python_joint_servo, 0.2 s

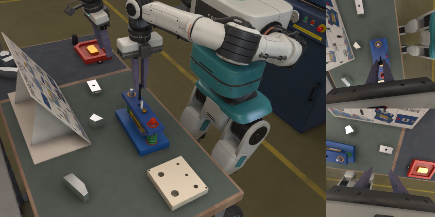R joints 123 42 -119 93 -58 92 44, 435 -239 1035, -21 0 -98, 0 -100 0, 61. L joints 112 15 -98 92 -68 88 -19, 429 24 1038, -1 1 -100, -100 6 1, 15. Torso joints 365. Base. Camera 830 757 1634, -43 -64 -64, -85 52 7
right.servo_j([2.140, 0.725, -2.069, 1.622, -1.015, 1.611, 0.764])
right.gripper.move(0.061)
left.servo_j([1.961, 0.267, -1.714, 1.597, -1.187, 1.544, -0.333])
left.gripper.move(0.015)
torso.move(0.365)
base.move(0.000, 0.000, 0.000)

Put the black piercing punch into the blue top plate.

right.servo_j([2.140, 0.726, -2.069, 1.623, -1.015, 1.611, 0.764])
left.servo_j([1.945, 0.270, -1.723, 1.609, -1.204, 1.523, -0.329])
left.gripper.move(0.000)
